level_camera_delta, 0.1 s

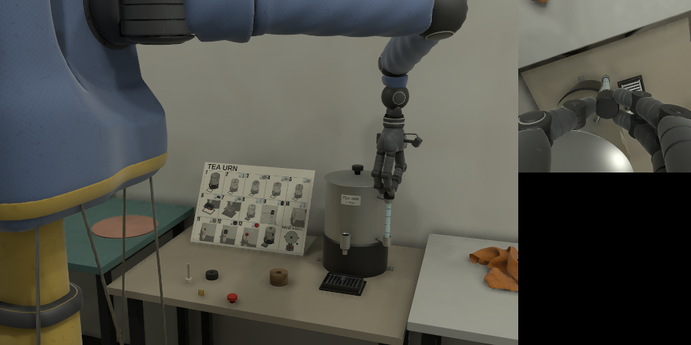R 380 477 1634, 0 100 0, -66 0 -75, 19, tips 0 -21 176, 15 19 178, -15 22 178. Base. Camera 779, 0 26 97, 100 1 0

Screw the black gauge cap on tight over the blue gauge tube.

R500500500500526500485t500521491i500482493m500483494 B500500500
